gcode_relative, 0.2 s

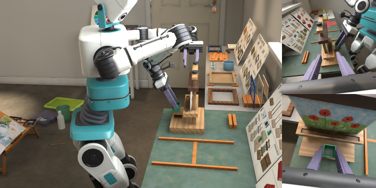R 374 6 95, 46 -14 -87, -28 -96 1, 39. L 496 195 237, -24 -83 -50, -96 27 0, 50. Base. Camera 53 -1485 796, 9 92 -38, 99 -11 -4

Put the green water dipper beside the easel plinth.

T1 G91 G1 X6.0 Y-2.5 Z-15.8 A0.0 B0.0 C0.0 S0.7
